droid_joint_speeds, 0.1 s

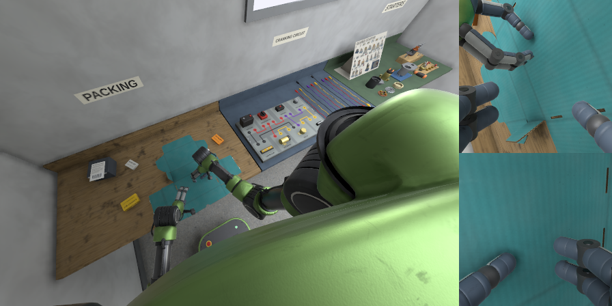R joints -19 5 83 -7 -91 -72, 469 -22 32, -1 54 -84, -2 84 54, 33, tips 0 -26 146, 12 24 146, -12 24 147. L joints -25 -27 121 -3 -84 -11, 380 78 113, 66 -39 -64, -49 43 -76, 64, tips 0 41 146, 12 -40 147, -12 -40 147. Torso joints 781. Base. Camera 86 -31 920, 44 -24 -87, -48 -88 0

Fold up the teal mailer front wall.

[0.00, 0.00, 0.00, 0.00, 0.00, 0.00, 0.57, 0.000, 0.000, 0.000, 0.000, 0.000, 0.000, 0.000, 0.000, 0.000, -1.19, -0.17, -0.17, -0.46, 0.35, 2.00, 0.43, 0.000, -0.019, 0.000, 0.000, 0.019, 0.000, 0.000, 0.019, 0.000, 0.000, 0.000, 0.000, 0.00]
